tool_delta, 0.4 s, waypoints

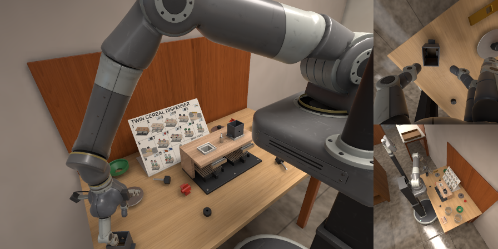R -263 558 385, 1 100 1, 4 -1 100, 70, tips 0 -48 176, 30 116 164, 0 46 178, -30 122 159. Base. Camera 678, -4 48 88, 100 8 0

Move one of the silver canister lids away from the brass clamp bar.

R515487523500502497501t500499500i500507494m500500500r500504496
